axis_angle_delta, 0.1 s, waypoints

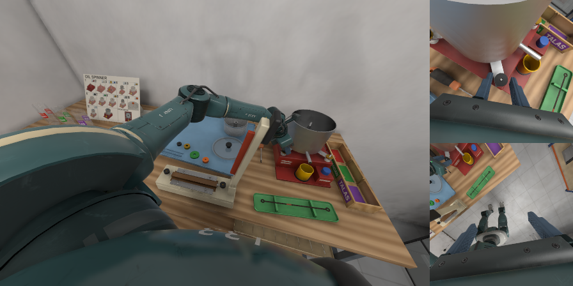R 369 -193 1387, 0 0 -100, 0 -100 0, 110. L 655 97 960, 39 -35 -85, -67 -75 0, 37. Base. Head 39 43. Camera 93 53 1422, 57 47 -68, 63 -77 0

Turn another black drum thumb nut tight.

right position: 0.0 0.0 -0.1
left position: 0.0 0.0 0.0; rotation: -0.03 -0.03 1.00 7.0
base: 0.0 0.0 0.0
head: 1.0 -0.1
